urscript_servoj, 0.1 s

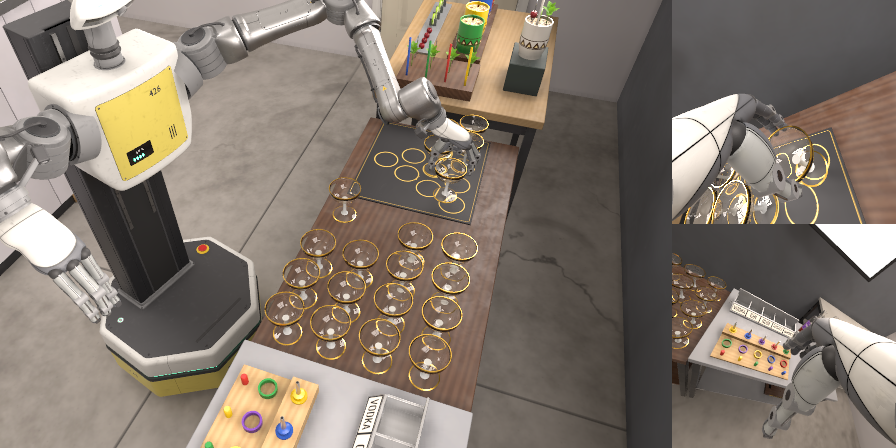R joints 74 108 -47 107 -79 76 -156, 495 -416 402, 0 0 -100, 100 0 0, 104, tips 9 -10 133, 25 112 135, 7 113 135, -11 113 131. L joints 94 75 -115 98 60 -50 91, 724 467 135, -1 -1 -100, -85 -52 1, 79, tips 11 -4 134, 26 -99 136, 7 -100 135, -11 -47 60. Torso joints 588. Base. Camera 1093 -597 1043, -40 57 -72, 82 57 0
servoj([1.2943, 1.8839, -0.8164, 1.8657, -1.3815, 1.3181, -2.7180]) # right
rq_move(0) # right
set_thumb([0.009, -0.010, 0.133]) # right
set_index([0.025, 0.112, 0.135]) # right
set_middle([0.007, 0.113, 0.135]) # right
set_ring([-0.011, 0.113, 0.131]) # right
servoj([1.6322, 1.3118, -1.9991, 1.7100, 1.0441, -0.8687, 1.5948]) # left
rq_move(61) # left
set_thumb([0.011, -0.004, 0.134]) # left
set_index([0.026, -0.099, 0.136]) # left
set_middle([0.007, -0.100, 0.135]) # left
set_ring([-0.011, -0.047, 0.060]) # left
set_torso([0.588])
set_base([0.000, 0.000, 0.0000])

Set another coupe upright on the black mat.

servoj([1.2947, 1.8832, -0.8161, 1.8649, -1.3818, 1.3199, -2.7181]) # right
servoj([1.6027, 1.3469, -2.0139, 1.6084, 1.0895, -0.7648, 1.4591]) # left
rq_move(98) # left
set_thumb([0.010, -0.016, 0.134]) # left
set_index([0.025, -0.094, 0.136]) # left
set_middle([0.007, -0.093, 0.135]) # left
